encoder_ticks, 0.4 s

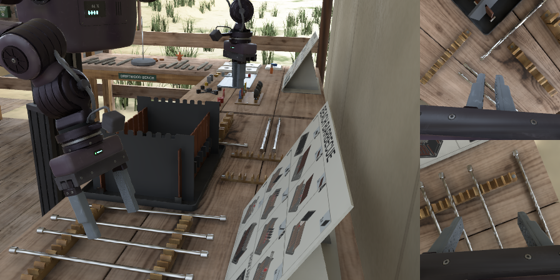R joints 51 67 -60 92 -60 -18 97, 557 -373 118, 39 5 -92, 11 -99 0, 80. L joints 127 63 -132 125 -74 8 -149, 383 277 202, -1 0 -100, -90 43 0, 14. Torso joints 785. Base. Camera 1006 -745 457, -54 77 -34, 81 58 2
2630,2812,1371,3094,1360,1839,3151,80,3488,2766,541,3471,1209,2137,358,14,785,0,0,2048

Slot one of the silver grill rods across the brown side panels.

2722,2787,1362,2850,1238,1967,2843,22,3488,2766,541,3471,1209,2137,358,14,785,0,0,2048
